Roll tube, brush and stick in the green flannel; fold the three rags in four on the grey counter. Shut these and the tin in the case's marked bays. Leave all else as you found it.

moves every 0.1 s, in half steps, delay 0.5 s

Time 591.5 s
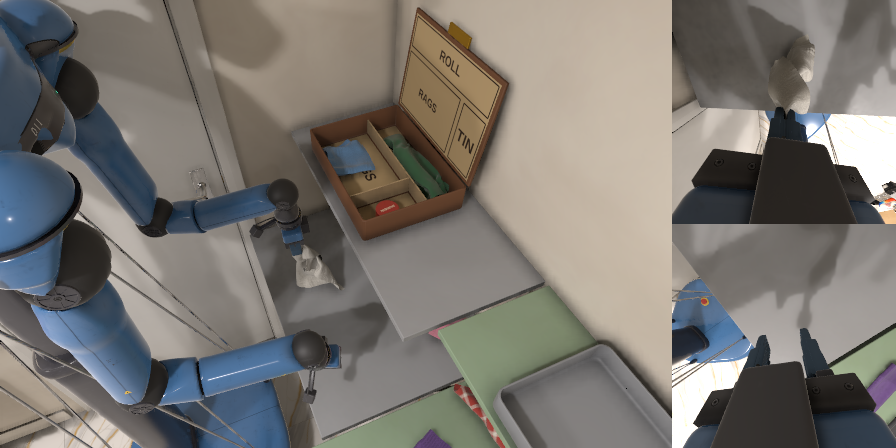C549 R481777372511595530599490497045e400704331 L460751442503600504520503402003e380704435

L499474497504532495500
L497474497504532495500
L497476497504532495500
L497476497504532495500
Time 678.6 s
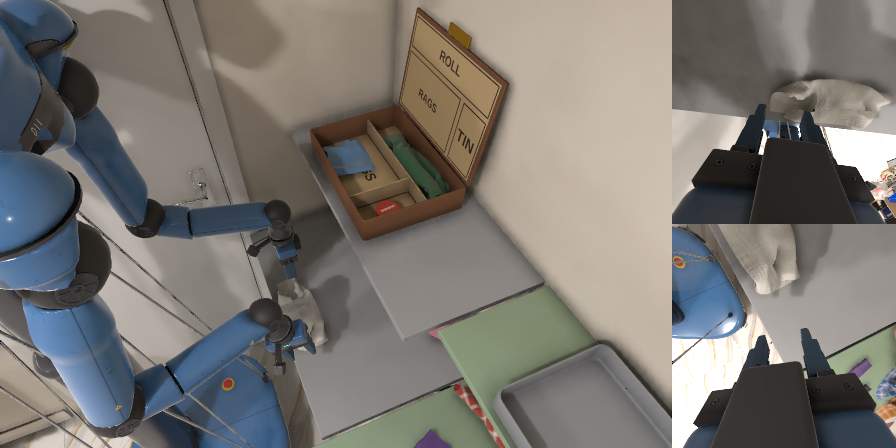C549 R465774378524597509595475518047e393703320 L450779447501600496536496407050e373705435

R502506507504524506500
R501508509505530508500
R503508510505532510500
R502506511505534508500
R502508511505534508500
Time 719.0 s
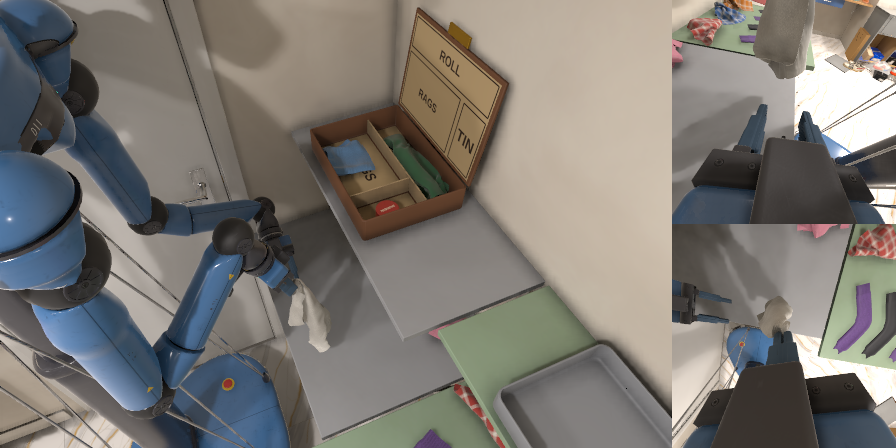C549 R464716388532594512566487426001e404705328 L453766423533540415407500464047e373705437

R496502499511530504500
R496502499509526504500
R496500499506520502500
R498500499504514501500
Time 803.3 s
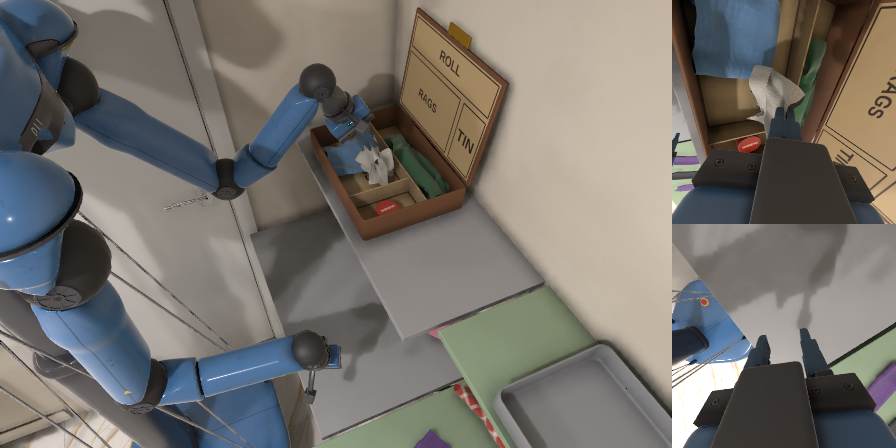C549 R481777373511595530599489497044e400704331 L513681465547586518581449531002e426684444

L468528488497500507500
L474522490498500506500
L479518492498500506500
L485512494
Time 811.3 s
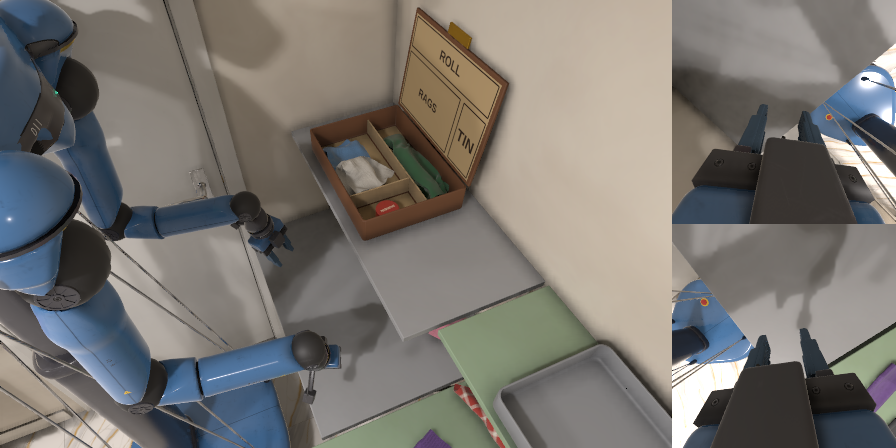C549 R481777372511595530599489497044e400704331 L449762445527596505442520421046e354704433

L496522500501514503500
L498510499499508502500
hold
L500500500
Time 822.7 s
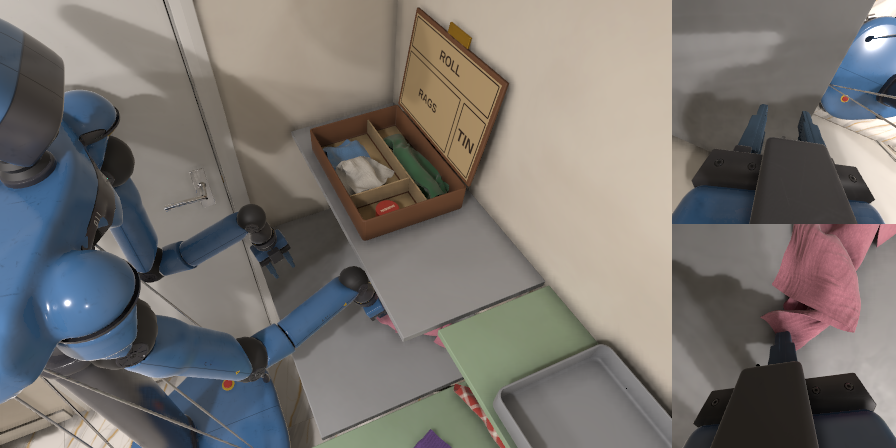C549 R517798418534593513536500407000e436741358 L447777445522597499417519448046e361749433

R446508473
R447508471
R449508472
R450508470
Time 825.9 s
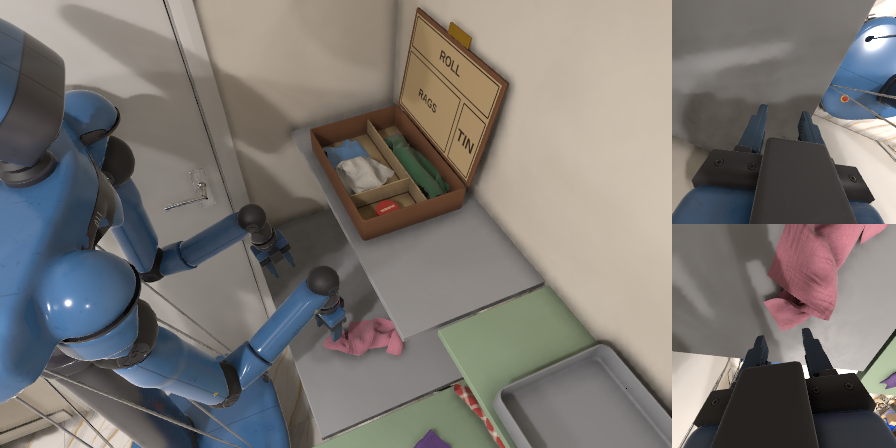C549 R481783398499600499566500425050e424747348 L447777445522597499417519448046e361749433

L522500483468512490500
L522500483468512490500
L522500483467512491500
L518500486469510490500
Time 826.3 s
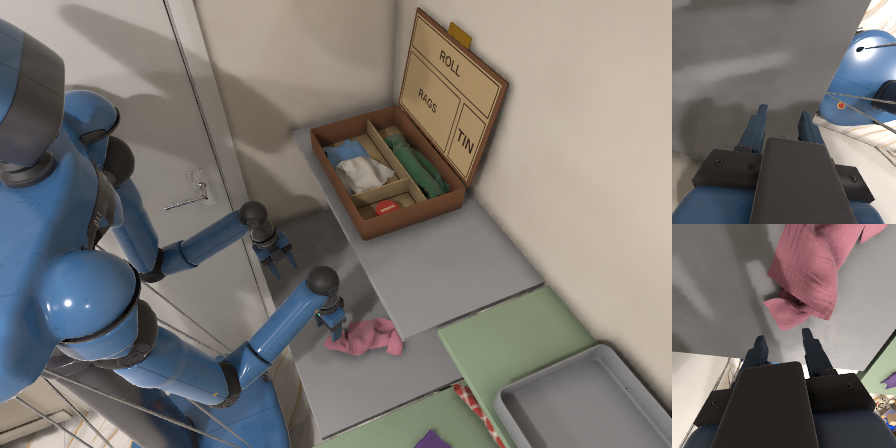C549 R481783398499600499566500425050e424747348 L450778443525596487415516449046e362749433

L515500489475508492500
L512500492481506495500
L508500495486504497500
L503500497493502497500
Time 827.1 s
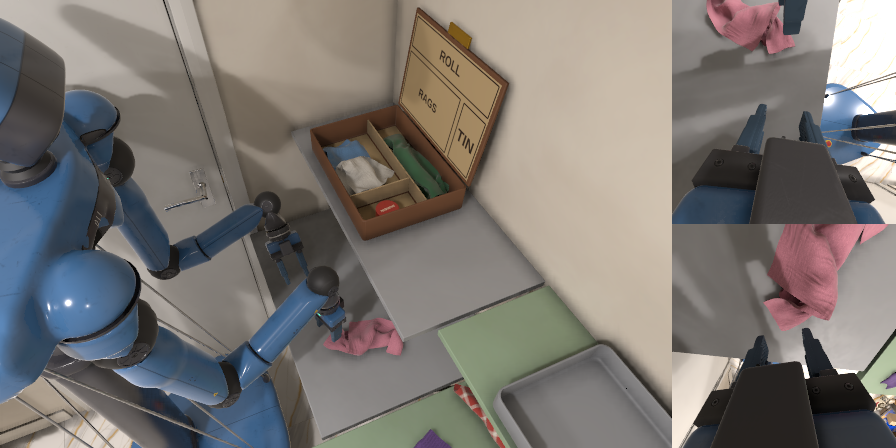C549 R481783398499600499566500425050e423747348 L458778437531576443409506459049e370749435

R535492488505510491496
R551492484508514486500
R562492479509518482495
R567494477510520480500
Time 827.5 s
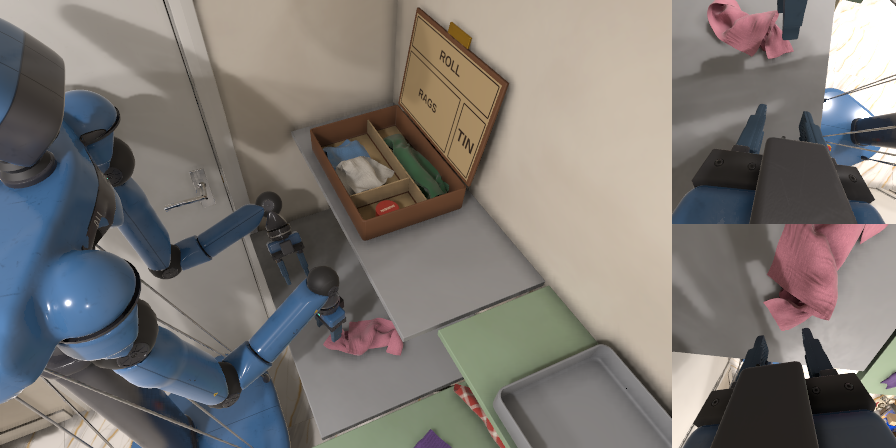C549 R481783398499600499566500425050e423747348 L459778437531574440409506459049e371749435

R567496477509520482500
R567502477508520486500
R564506478509518488500
R559510482508516490500
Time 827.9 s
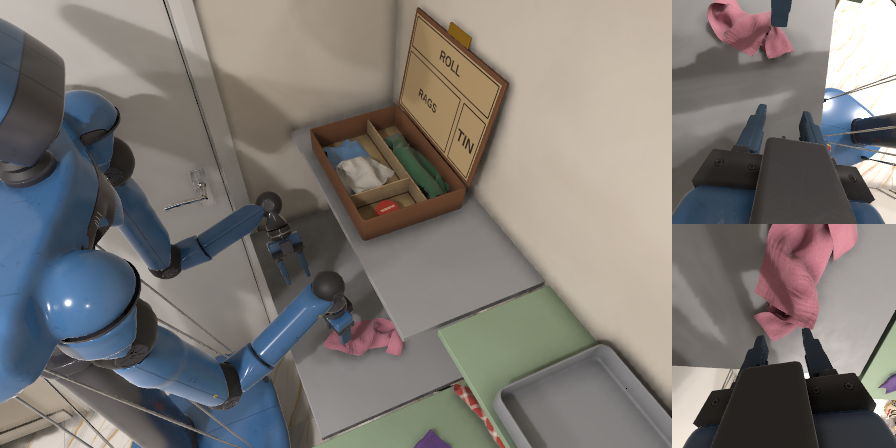C549 R489782395507600503559499420050e424747347 L459778437531574440409506459049e370749435

R550510483506514490500
R537510487505510493500
R524508492504508495500
R512502496
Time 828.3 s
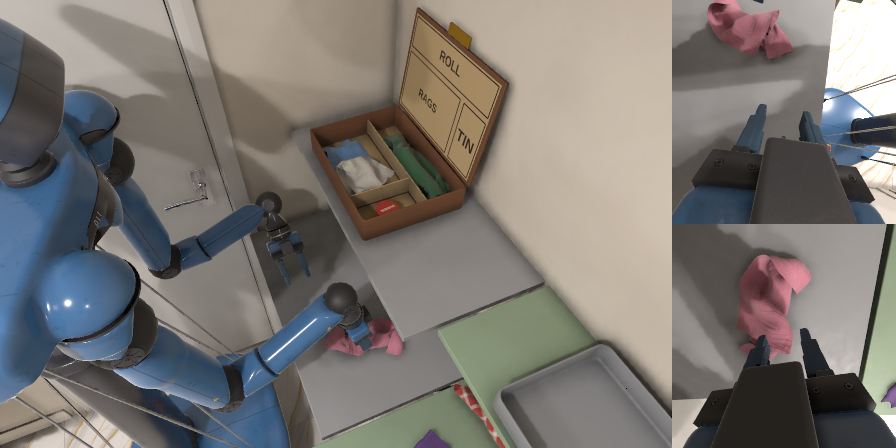C549 R504782390520598508546498411045e426747345 L459778437531574440409506459049e371749435

hold
R500500500
hold
hold
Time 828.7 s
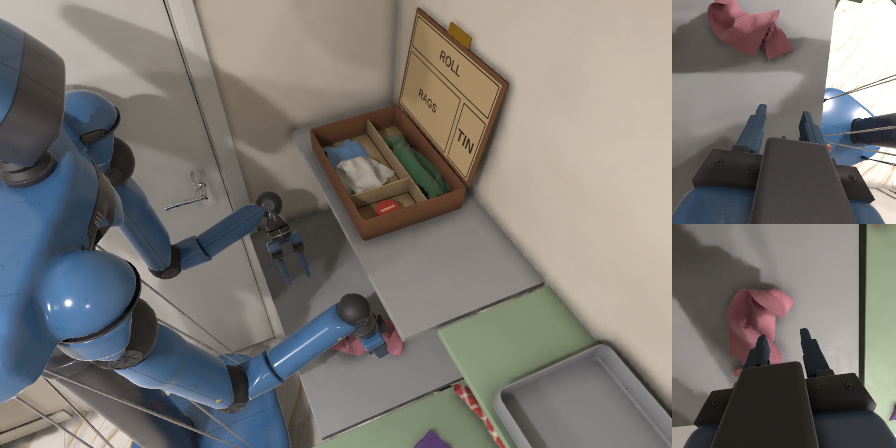C549 R514784387526596511538500407045e429746345 L459778437531574440409506459049e371749435

R497500497504506500500
R494498493511514498497
R491498490516520498500
R488500487519526496500
R489500485521528495500
R490500487523528496497
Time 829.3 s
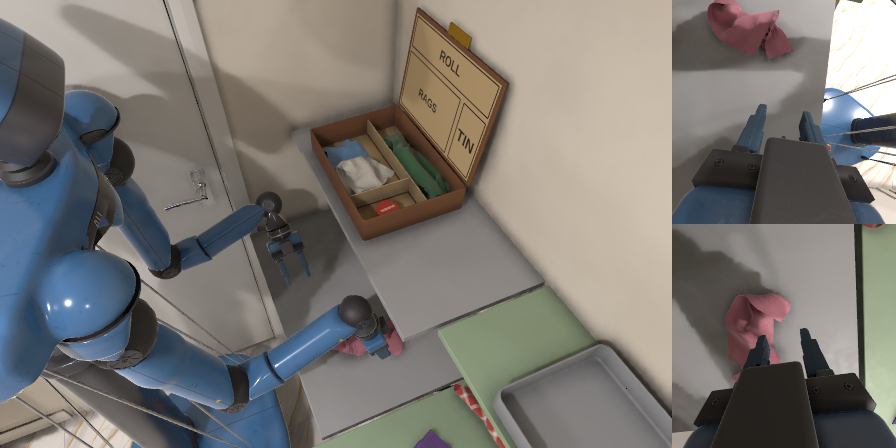C549 R515784386527596511536500407045e430746345 L459778437531574440409506459049e370749435

R491502490523528496500
R493502491521528495500
R495502492520528497500
R497502492522526498496
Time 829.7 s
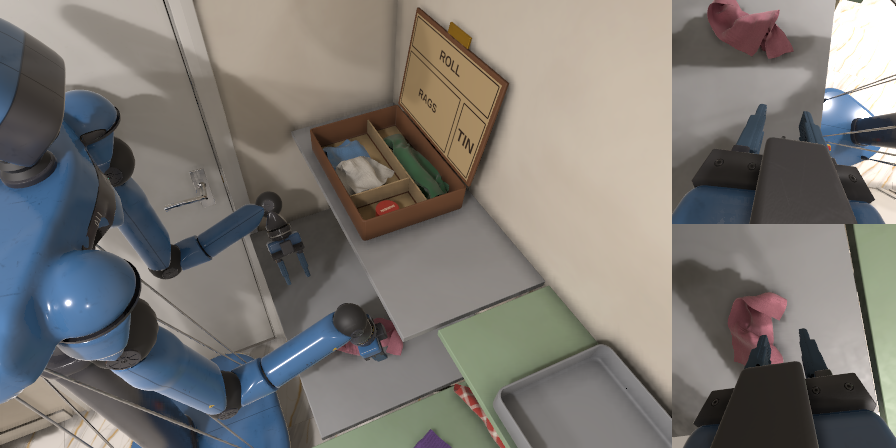C549 R513784384531594517522510403042e425747342 L459778437531574440409506459049e370749435

R500502494523526496500
R501504496522526498500
R500504500525522501500
R500506500531516503500
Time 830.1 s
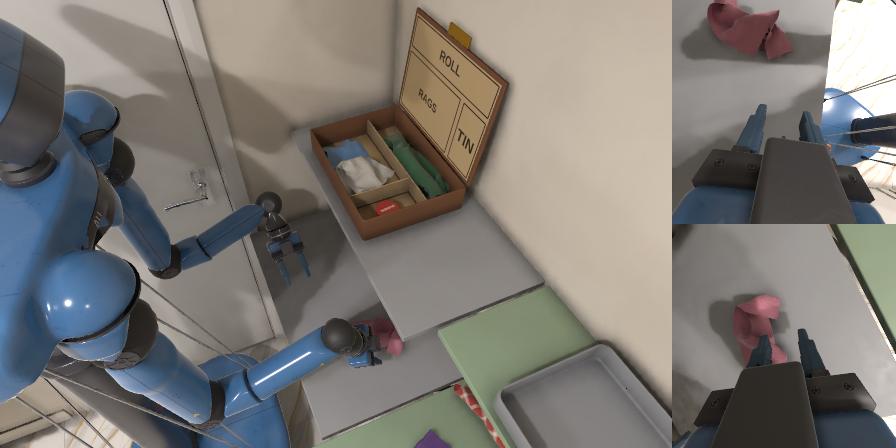C549 R511785382538589525502526404039e416749337 L459778437531574440409506459049e371749435

R502508501533514504500
R502510501533514504496
R501512503533514504500
R501512503532514506495
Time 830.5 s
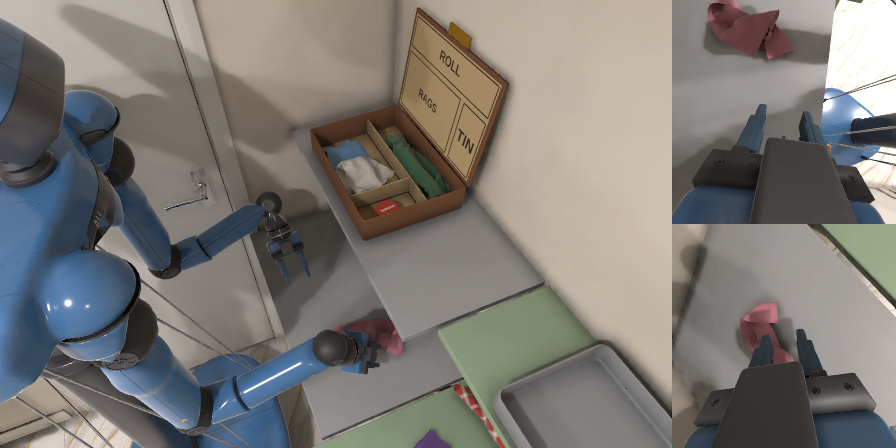C549 R511785380546583531483543411035e410749335 L459778437531574440409506459049e370749435

R501514503530514505500
R501516503531514503500
R504516506525510501500
R508514507520506499500
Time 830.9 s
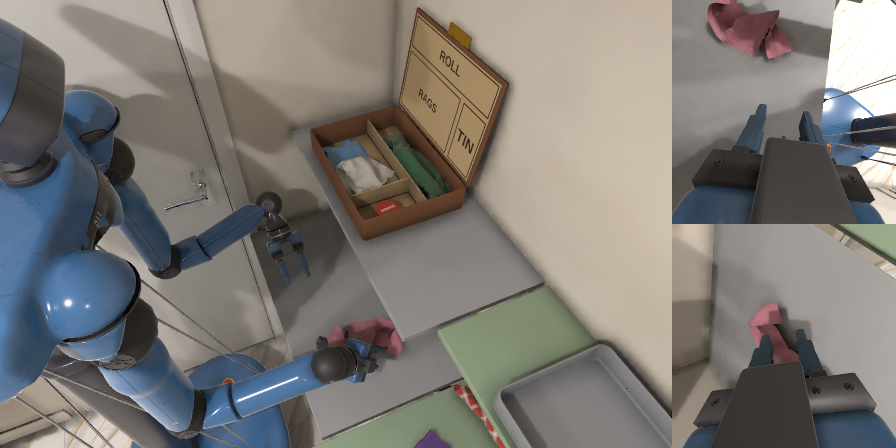C549 R512787381548576545472562426035e407749333 L459778437531574440409506459049e370749435

R510512513512504496500
R512510513506502496500
R507504509
hold
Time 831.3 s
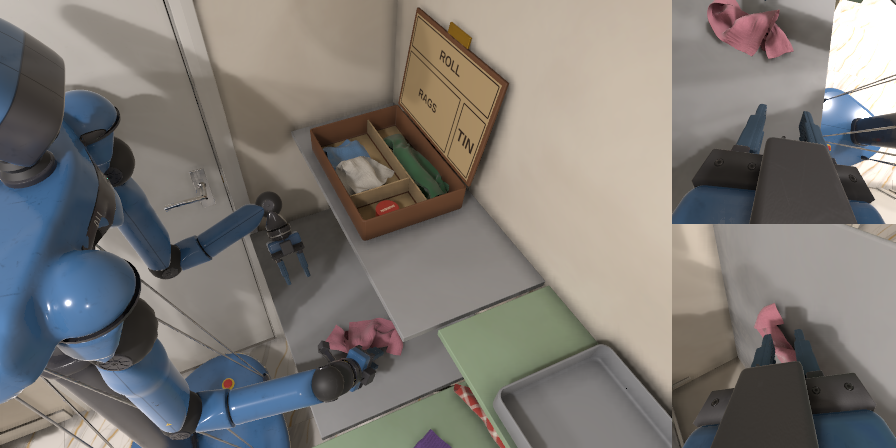C549 R512790381550565557462576447030e404749333 L459778437531574440409506459049e371749435

hold
hold
R505500504499498502503
R510502508497498503506
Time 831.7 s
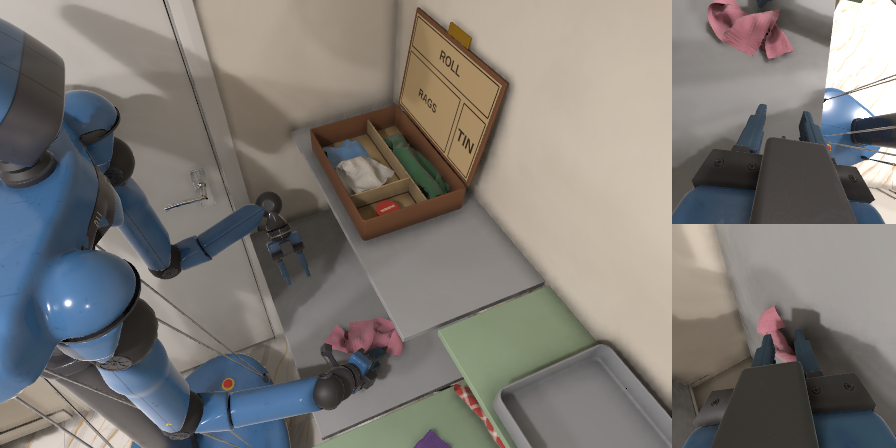C549 R514793384554558561462581456030e404749333 L459778437531574440409506459049e371749435

R513504510497500503500
R517504511496500505500
R518500514497500503500
R516500515
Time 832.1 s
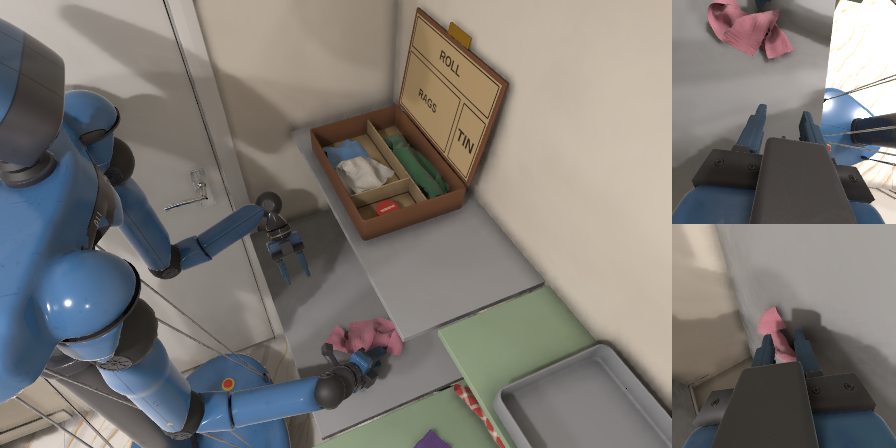C549 R514793384553558561462581456030e405749333 L459778437531574440409506459049e371749435

R515500517
R514500518
R512500518
R511500515
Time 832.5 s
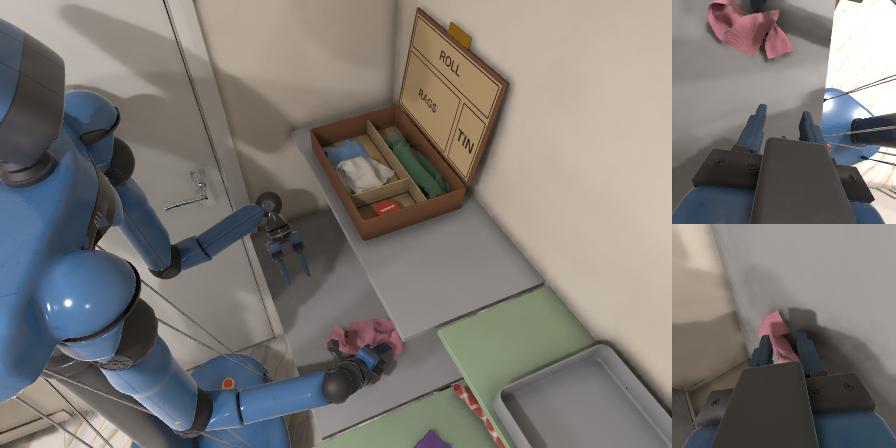C549 R518794387551561560460579454036e409749334 L459778437531574440409506459049e371749435

R508498512
R505498508
R503500503
hold
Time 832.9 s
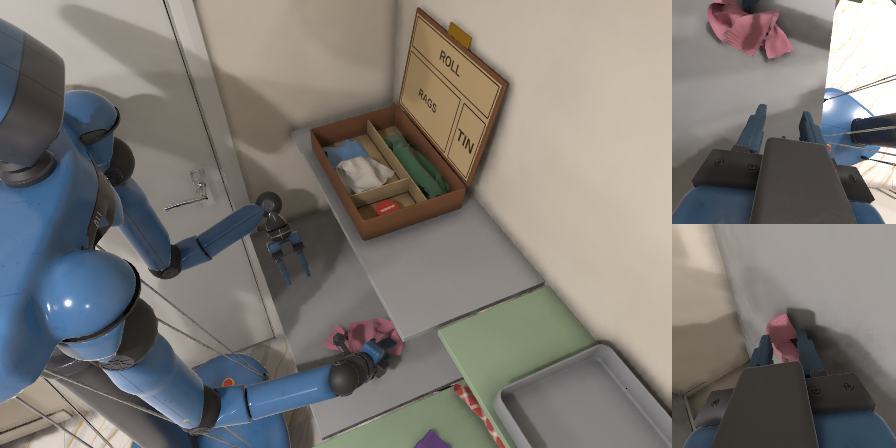C549 R521794390551561560460579454036e413749335 L459778437531574440409506459049e371749435

hold
R495486490500498500500
R491474479
R482468469500496500500
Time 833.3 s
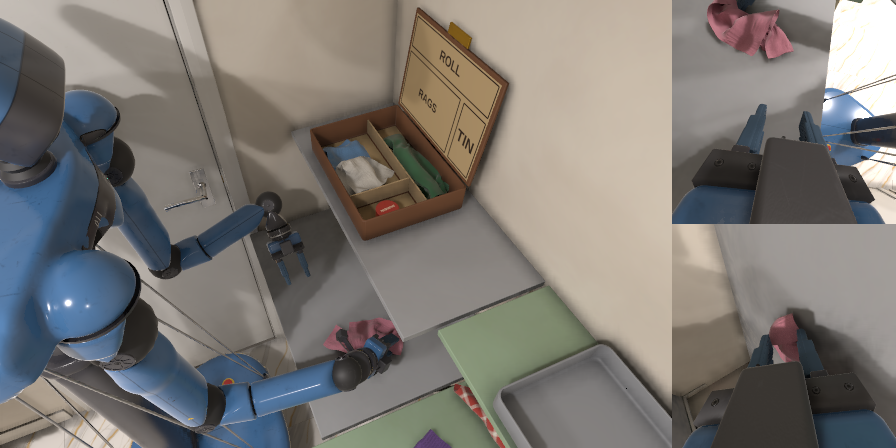C549 R523794393551561560460579454036e416749336 L459778437531574440409506459049e371749435

R474466462500494500497
R465472458500490500500
R457480457500488500500
R451486461500488500500
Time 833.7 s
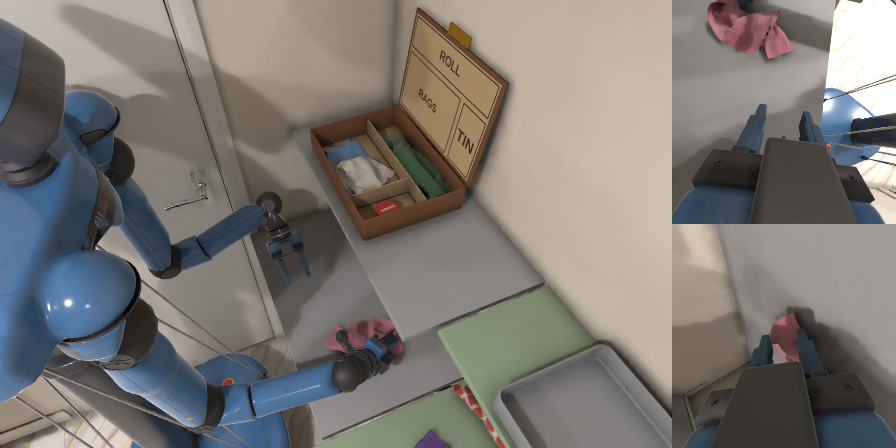C549 R522792391551561560460579453036e416749336 L459778437531574440409506459049e370749435

R445492466500488500500
R435498475500486500500
R429502483500486500497
R431506495500486500500
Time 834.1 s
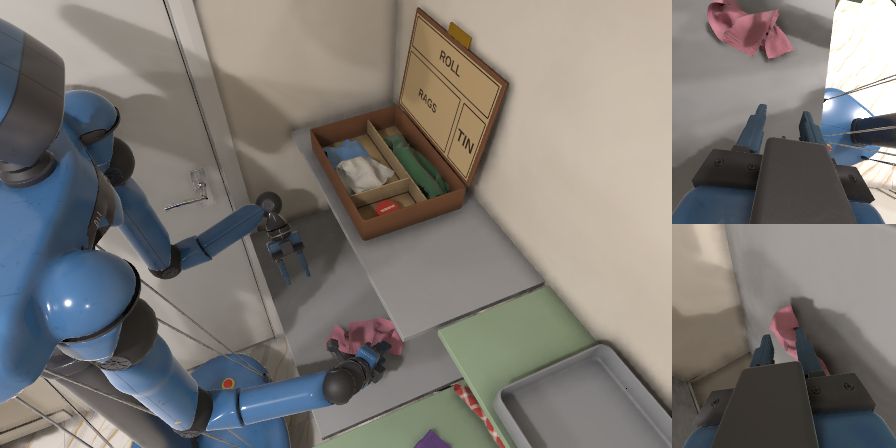C549 R516786383547561563463579451033e410749334 L459778437531574440409506459049e371749435

R440508505500488500500
R463512518500492500500
R487516529
R499518530
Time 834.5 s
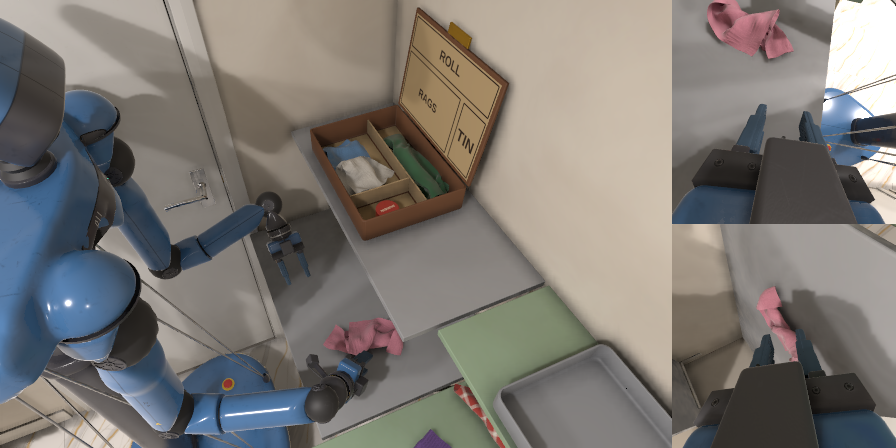C549 R502784376541561567468579448030e400749334 L459778437531574440409506459049e371749435

R503514525
R503508514
hold
hold
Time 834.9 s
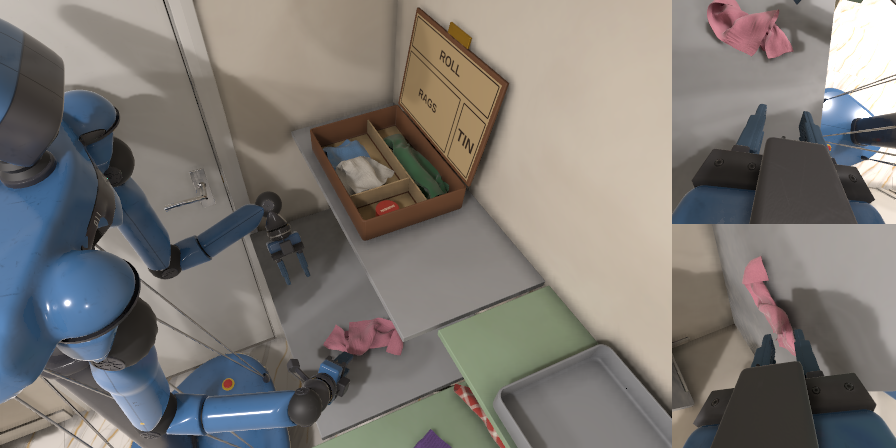C549 R492786378536561570473579445030e391748333 L459778437531574440409506459049e370749435

hold
R502504505
R505508510
R509510516499498502500
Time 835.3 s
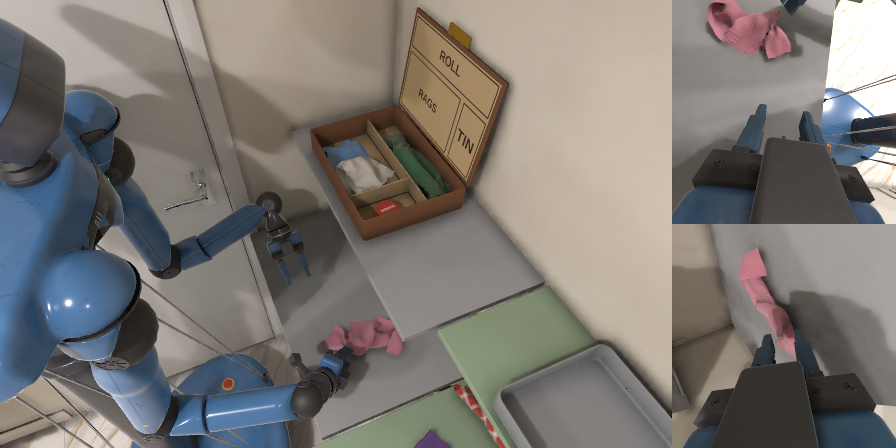C549 R492789382536561570472579445030e392748332 L459778437531574440409506459049e370749435

R510512519
R511514517
R507512516
R506508511
R505504508
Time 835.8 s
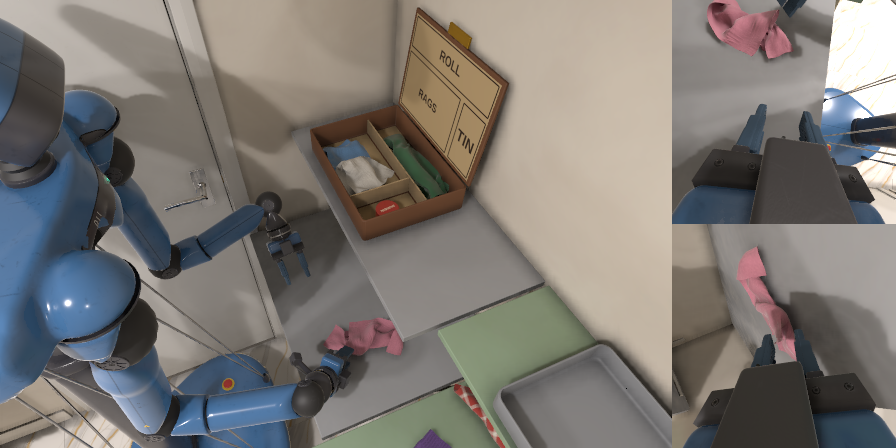C549 R493790384536561570472579445030e392748332 L459778437531574440409506459049e371749435

R502502505
hold
hold
R498500499500500500470
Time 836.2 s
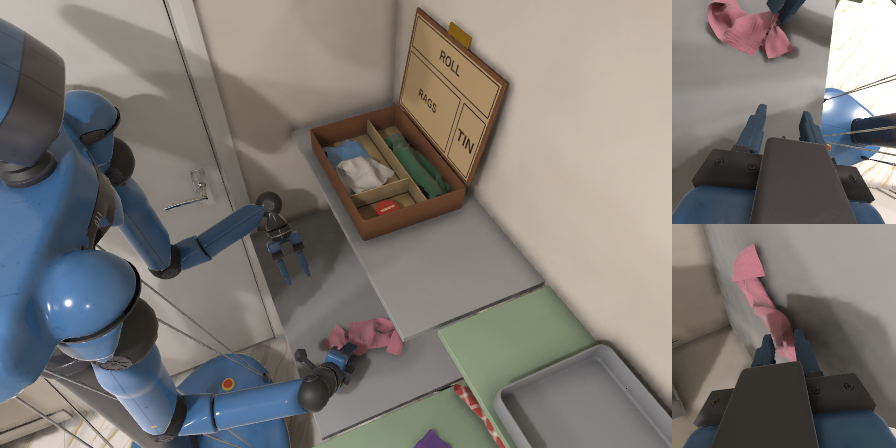C549 R495793387535562570472579445030e396748332 L459778437531574440409506459049e371749435

hold
hold
hold
hold
hold
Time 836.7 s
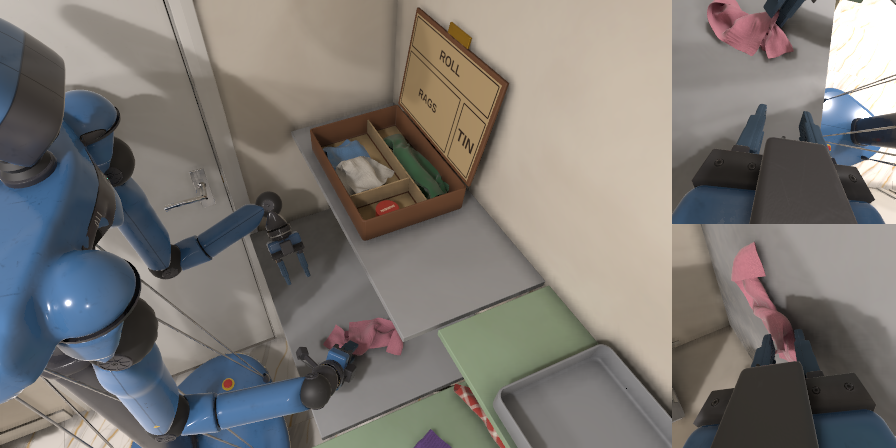C549 R496794389535562570472579445030e397749332 L459778437531574440409506459049e371749435

hold
hold
hold
hold
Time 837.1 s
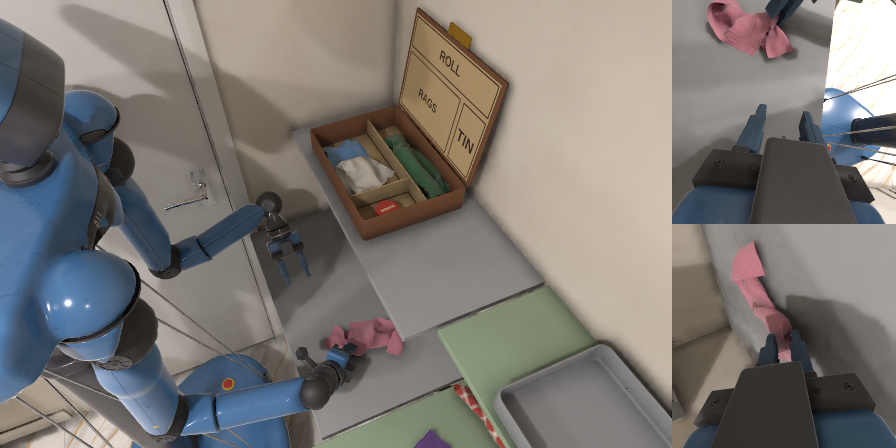C549 R495794389535562570472579445013e397749332 L459778437531574440409506459049e371749435

R499490502495506502500
R493478506492514505500
R487468510488518508500
R485462511486522509500
R485460511486526509500
R485460511486526509500
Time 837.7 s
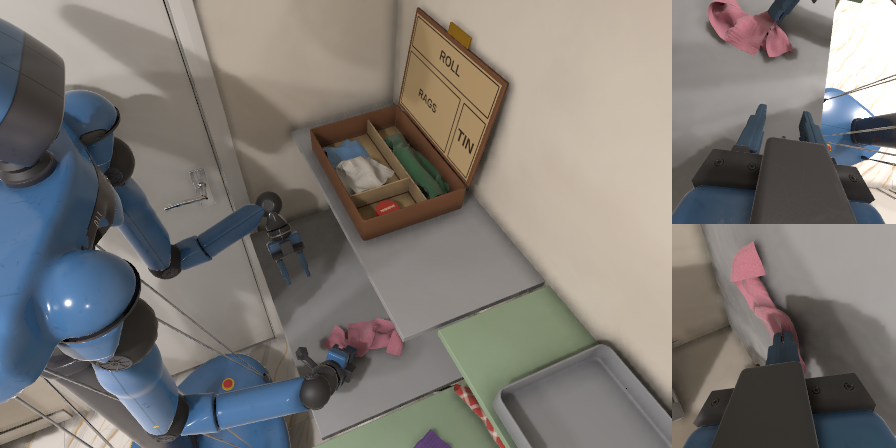C549 R495794389535562570472578445002e397749332 L459778437531574440409506459049e371749435

R482460512487526512500
R482460514488526515500
R480462514487524516500
R478464513487524516500
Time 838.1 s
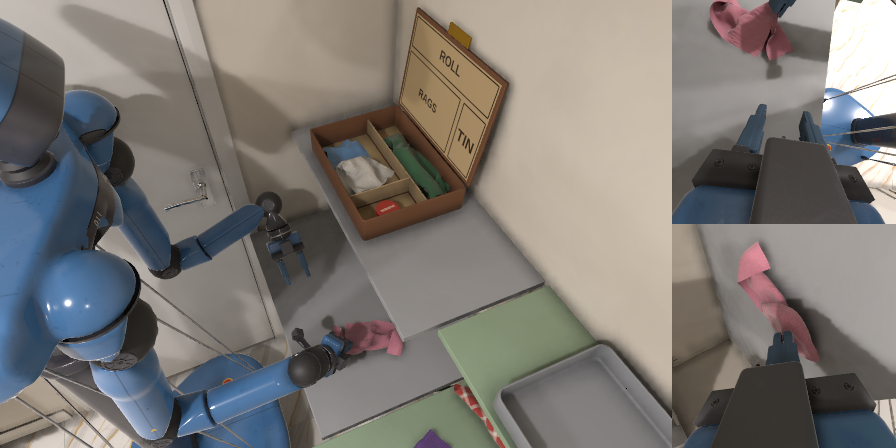C549 R493786391541571557458570443002e394748329 L459778437531574440409506459049e371749435

R478464513490526515500
R476466512490526515500
R477468510490522515500
R479472511490520513500
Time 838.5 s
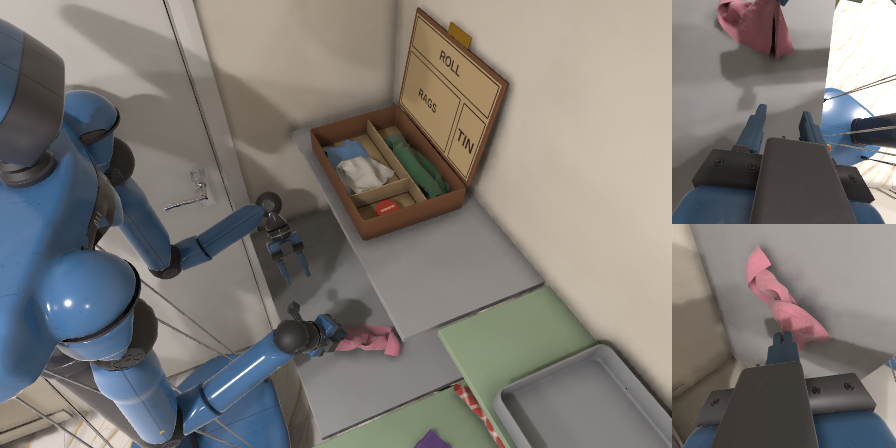C549 R489777393544580541441560446002e397748327 L459778436531574440409506459049e371749435

R484480509494516510500
R489488506495510507500
R495494502
hold
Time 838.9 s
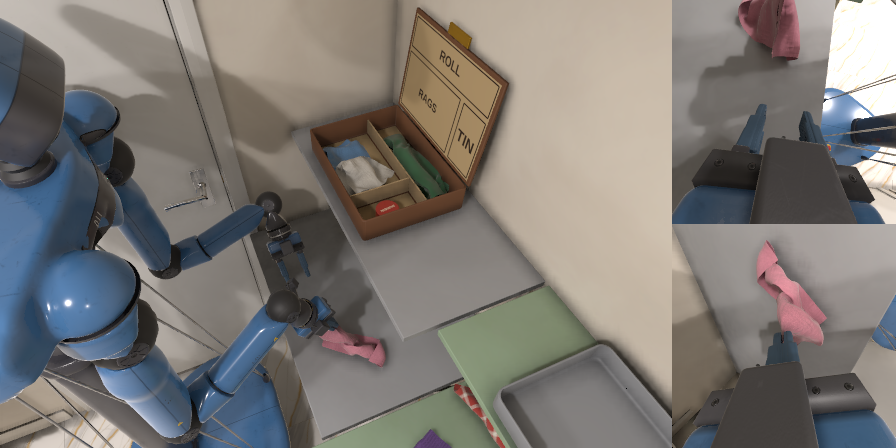C549 R484770396541588526426548454002e404749331 L459778437531574440409506459049e371749435

hold
hold
R500498500 L501500498
R500494500e500494500 Le500494500
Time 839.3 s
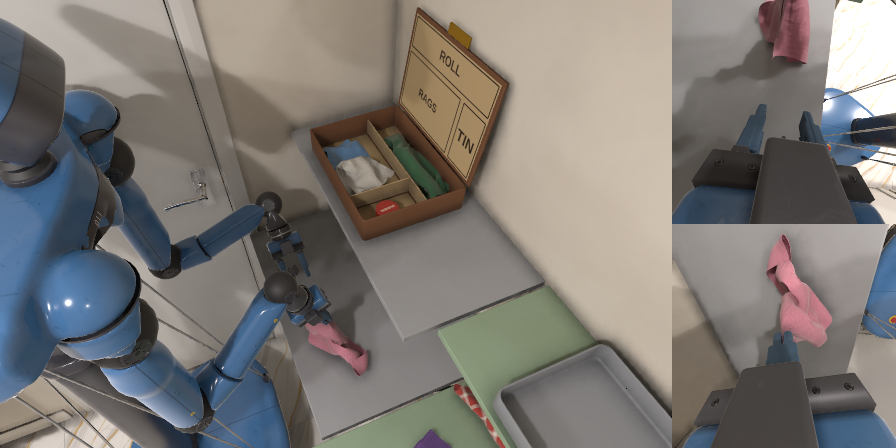C549 R480766398537591518418541460002e410749336 L459778437531574440409506459049e371749435

R500488500e500488500 Le500488500
R498484499e500482500 Le498482499
R498480499e500480500 L498502499e498480499
R500476500e500476500 Le498476499
